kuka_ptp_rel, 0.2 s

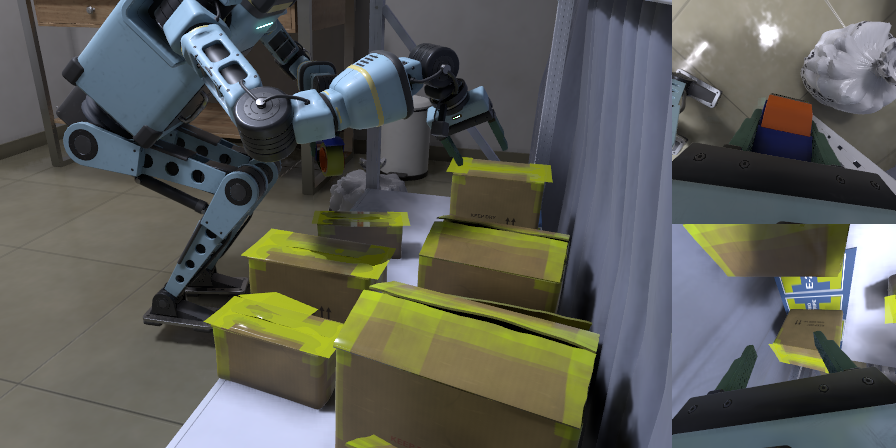R joints 90 44 -34 92 60 -73 -52, 706 -301 594, 51 29 -81, -85 26 -45, 80. L joints 60 58 -58 134 41 -100 -3, 328 294 413, -8 20 -98, 93 37 0, 58. Torso joints 111. Base. Camera 529 -1377 899, -9 91 -40, 100 10 0

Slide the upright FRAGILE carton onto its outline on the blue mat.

R: PTP_REL {A1 0.03, A2 -0.02, A3 -0.02, A4 0.05, A5 -0.05, A6 -0.05, A7 0.06}
L: PTP_REL {A1 -0.03, A2 0.06, A3 0.01, A4 -0.01, A5 0.01, A6 0.09, A7 -0.03}
L: GRIP(47.7)
SET_base({forward 6.6, left 26.2, turn_left 1.16})
